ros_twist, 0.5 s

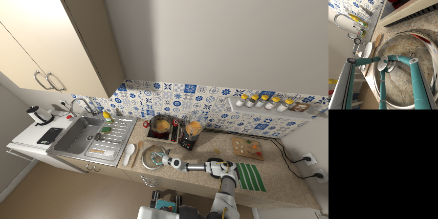R 439 181 951, 31 82 -47, -17 -44 -88, 31, tips 0 -16 197, 19 11 199, -24 12 199. Base. Camera 55 6 2034, 67 11 -73, 16 -99 0

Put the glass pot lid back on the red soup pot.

twist: {linear: {x: 0.002, y: 0.000, z: 0.204}, angular: {x: 0.00, y: 0.00, z: 0.00}}
gripper: {position: 0.008}
thumb: {thumb_x: 0.000, thumb_y: 0.006, thumb_z: -0.001}
index: {index_x: -0.008, index_y: -0.004, index_z: -0.004}
middle: {middle_x: 0.009, middle_y: -0.004, middle_z: -0.003}
cmd_vel: {linear: {x: 0.000, y: 0.000}, angular: {z: 0.000}}
